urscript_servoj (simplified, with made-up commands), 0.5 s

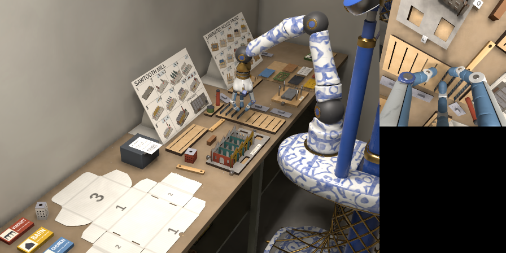R joints 44 22 46 114 -19 53 11, 454 -37 82, -2 1 -100, 100 1 -2, 27, tips 0 -22 147, 19 11 147, -19 10 147. Torso joints 514. Base. Camera -367 1712 1180, 45 -72 -53, -85 -53 -1
servoj([0.7636, 0.3817, 0.7952, 1.9857, -0.3305, 0.9302, 0.1953])
rq_move(206)
set_thumb([0.000, -0.022, 0.147])
set_index([0.019, 0.011, 0.147])
set_middle([-0.019, 0.010, 0.147])
set_torso([0.514])
set_base([0.000, 0.000, 0.0000])

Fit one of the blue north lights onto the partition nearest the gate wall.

servoj([0.7981, 0.5376, 0.7228, 1.8847, -0.4563, 0.8934, 0.1432])
rq_move(207)
set_thumb([0.000, -0.022, 0.146])
set_base([0.000, 0.000, -0.0001])
